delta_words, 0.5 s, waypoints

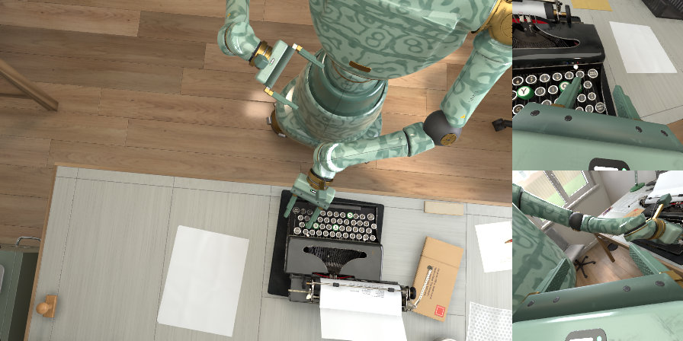R 129 1102 417, 84 26 -47, -53 27 -80, 110. L 123 1301 96, -37 57 -73, -89 0 45, 60. Base. Camera 1384, 0 98 18, 100 0 0

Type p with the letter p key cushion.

R right 0 L right 40 up 30 near 4 tipaway 0 B500500500
